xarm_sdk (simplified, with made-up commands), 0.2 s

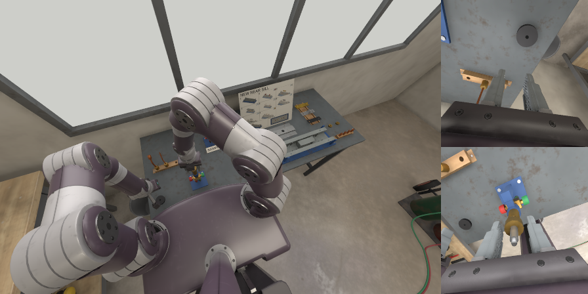R 319 -1 1024, -1 -1 -100, -20 -98 1, 44. L 324 225 935, 29 4 -96, -13 99 0, 34. Base. Camera 4 -23 1726, 47 -18 -86, -36 -93 0
right.set_servo_cartesian([319.5, -0.5, 1024.2, 179.6, 0.3, -11.7])
right.set_gripper_position(398)
left.set_servo_cartesian([324.3, 225.4, 935.0, -179.8, 17.0, -172.5])
left.set_gripper_position(305)
base.move(0.0, 0.0, 0.0)

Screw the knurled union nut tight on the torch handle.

right.set_servo_cartesian([320.1, -0.8, 1023.4, 180.1, 0.3, -12.0])
right.set_gripper_position(36)
left.set_servo_cartesian([324.2, 225.1, 935.1, -179.9, 16.9, -172.5])
